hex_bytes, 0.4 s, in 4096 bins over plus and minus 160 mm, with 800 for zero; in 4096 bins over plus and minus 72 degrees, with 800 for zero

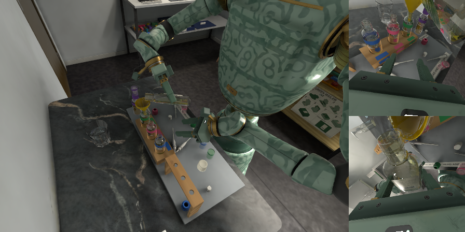R 15 421 465, 46 64 -62, -3 71 71, 72. L 61 524 418, -79 52 34, 39 0 92, 56. Base. Camera 607, 4 74 67, 100 -6 0

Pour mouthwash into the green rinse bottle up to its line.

7E279879F84577E8706F88008008008008008007F0800800800
